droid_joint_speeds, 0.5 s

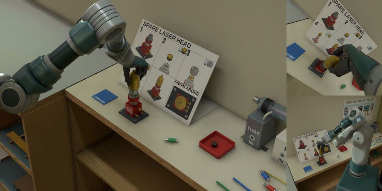R joints -25 137 -10 112 64 -24 91, 512 -405 173, 1 0 -100, 91 -41 1, 38, tips 15 21 124, 24 75 125, 6 75 125, -10 43 56, -22 42 51. Torso joints 728. Base. Camera -966 -790 1222, 78 18 -59, 24 -97 1

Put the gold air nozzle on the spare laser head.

[-0.05, -0.17, 0.10, 0.00, -0.11, -0.13, -0.01, 0.75, 0.000, 0.000, 0.000, 0.000, 0.000, 0.000, 0.000, 0.000, 0.000, 0.000, 0.000, 0.000, 0.000, 0.000, 0.000, 0.000, 0.000, 0.000, 0.000]
